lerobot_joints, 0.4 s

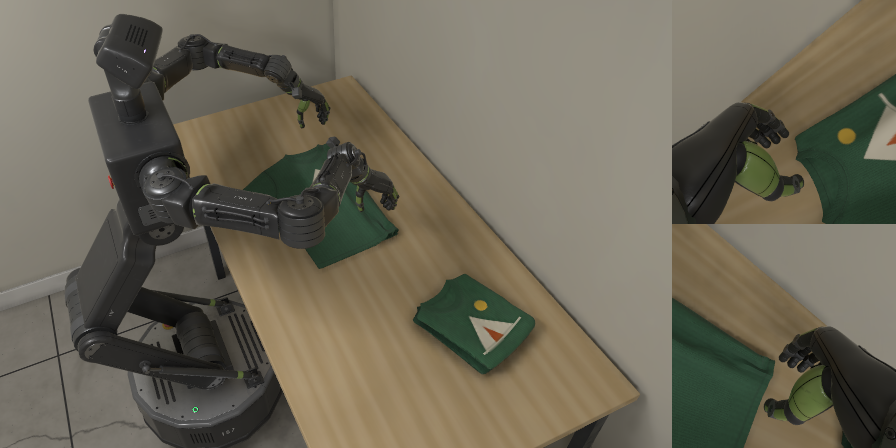R joints 99 49 -108 103 63 -59 63, 542 -215 130, -8 1 -100, 100 1 -8, 52, tips 15 13 125, 21 80 126, 4 80 126, -13 80 122, -27 83 109. L joints 77 49 -80 104 55 -74 58, 540 204 130, -8 -1 -100, -100 0 8, 52, tips 15 -13 125, 21 -80 125, 4 -80 125, -12 -81 122, -28 -83 110. Torso joints 409. Base. Camera -6 -1287 1261, 27 65 -71, 91 -41 -3
{"right_j1.pos": 98.6, "right_j2.pos": 49.3, "right_j3.pos": -107.8, "right_j4.pos": 103.1, "right_j5.pos": 63.5, "right_j6.pos": -59.5, "right_j7.pos": 63.2, "right_grip.pos": 54, "right_thumb_x.pos": 14.9, "right_thumb_y.pos": 13.0, "right_thumb_z.pos": 124.6, "right_index_x.pos": 20.9, "right_index_y.pos": 80.3, "right_index_z.pos": 125.7, "right_middle_x.pos": 4.0, "right_middle_y.pos": 80.1, "right_middle_z.pos": 125.5, "right_ring_x.pos": -12.5, "right_ring_y.pos": 80.4, "right_ring_z.pos": 121.7, "right_little_x.pos": -27.3, "right_little_y.pos": 82.7, "right_little_z.pos": 109.0, "left_j1.pos": 77.4, "left_j2.pos": 48.8, "left_j3.pos": -79.5, "left_j4.pos": 103.6, "left_j5.pos": 55.3, "left_j6.pos": -73.7, "left_j7.pos": 57.6, "left_grip.pos": 54, "left_thumb_x.pos": 14.9, "left_thumb_y.pos": -13.2, "left_thumb_z.pos": 124.6, "left_index_x.pos": 21.0, "left_index_y.pos": -80.5, "left_index_z.pos": 125.3, "left_middle_x.pos": 3.9, "left_middle_y.pos": -80.1, "left_middle_z.pos": 125.4, "left_ring_x.pos": -12.5, "left_ring_y.pos": -80.8, "left_ring_z.pos": 121.6, "left_little_x.pos": -27.8, "left_little_y.pos": -82.8, "left_little_z.pos": 109.6, "t1.pos": 409.3, "forward.pos": 0.0, "left.pos": 0.0, "turn_left.pos": 0.0}

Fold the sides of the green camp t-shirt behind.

{"right_j1.pos": 98.4, "right_j2.pos": 55.1, "right_j3.pos": -107.5, "right_j4.pos": 115.3, "right_j5.pos": 54.2, "right_j6.pos": -62.0, "right_j7.pos": 71.5, "right_grip.pos": 55, "right_thumb_x.pos": 15.0, "right_thumb_y.pos": 12.9, "right_thumb_z.pos": 124.6, "right_index_x.pos": 20.8, "right_index_y.pos": 80.4, "right_index_z.pos": 125.9, "right_middle_x.pos": 4.0, "right_middle_y.pos": 80.3, "right_middle_z.pos": 125.5, "right_ring_x.pos": -12.5, "right_ring_y.pos": 80.6, "right_ring_z.pos": 121.7, "right_little_x.pos": -27.2, "right_little_y.pos": 83.4, "right_little_z.pos": 108.7, "left_j1.pos": 75.4, "left_j2.pos": 54.2, "left_j3.pos": -79.3, "left_j4.pos": 115.9, "left_j5.pos": 49.0, "left_j6.pos": -75.0, "left_j7.pos": 64.9, "left_grip.pos": 55, "left_thumb_x.pos": 15.2, "left_thumb_y.pos": -13.1, "left_thumb_z.pos": 124.6, "left_index_x.pos": 21.0, "left_index_y.pos": -80.6, "left_index_z.pos": 125.3, "left_middle_x.pos": 4.0, "left_middle_y.pos": -80.2, "left_middle_z.pos": 125.3, "left_ring_x.pos": -12.4, "left_ring_y.pos": -80.4, "left_ring_z.pos": 121.6, "left_little_x.pos": -27.5, "left_little_y.pos": -82.3, "left_little_z.pos": 109.5, "t1.pos": 409.2, "forward.pos": 0.0, "left.pos": -0.1, "turn_left.pos": 0.0}
